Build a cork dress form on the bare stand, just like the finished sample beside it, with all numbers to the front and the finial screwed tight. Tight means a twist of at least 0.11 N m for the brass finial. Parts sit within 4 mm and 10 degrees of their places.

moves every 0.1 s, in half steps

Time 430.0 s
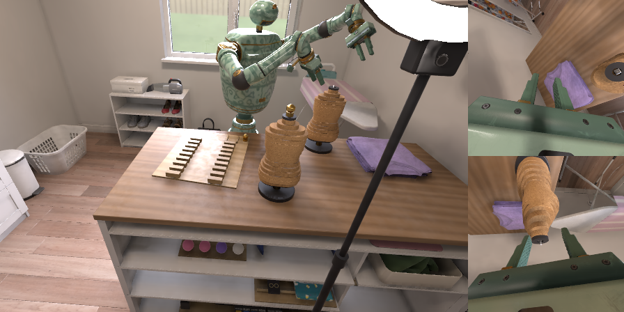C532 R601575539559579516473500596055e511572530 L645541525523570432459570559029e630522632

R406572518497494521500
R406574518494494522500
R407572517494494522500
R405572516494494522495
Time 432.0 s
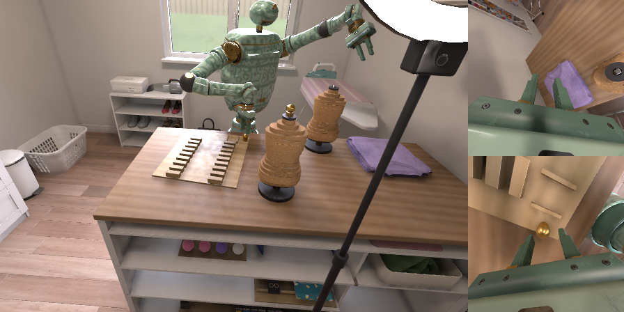C532 R520646545500600500457500590047e448581543 L645541525523570432459570559029e630522632

hold
R504518495 L494508528500506500500
R509540491500500500495 L489518559503514499500
R507550494 L488524585503520499500
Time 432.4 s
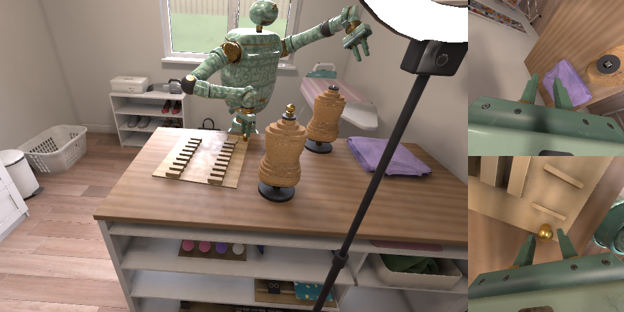C532 R521652543500600500457499590042e450584543 L643544533519570432464570562029e636522638

R503546499 L484528598503524499500
R499528502 L481530604504526500500
R499508502498500499480 L479532603504526500500
L479534603504526500500
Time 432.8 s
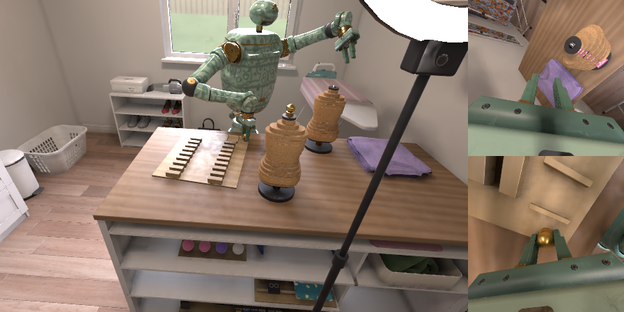C532 R521657543500600500457500590029e450587544 L639551554507571430476569568029e649525659

R500494500 L480532601505524498500
R500474500 L483528589505522498500
R506450501500500500492 L486524573504518500500
R529430504500502500500 L492514542504510502500
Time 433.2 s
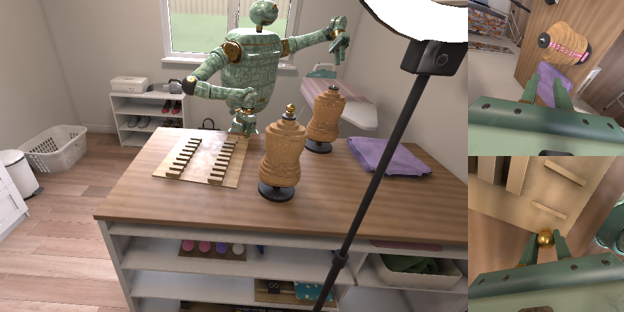C532 R523650543500600500457500590029e450585543 L636556571499573431487568572029e655530676

R553418504500504500500 L497506516
R565412497500506500500 L499502502502502501500
R567410489500508500500
R565408479500510500500 L499498502
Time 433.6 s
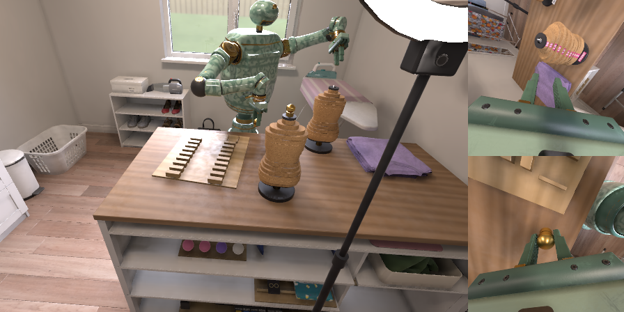C532 R536631542500600500462500592029e462584536 L636557571497573432487567573029e656531677

R562410471500512500500
R557410462500514500500
R556410455500514500500
R553412452500514500500
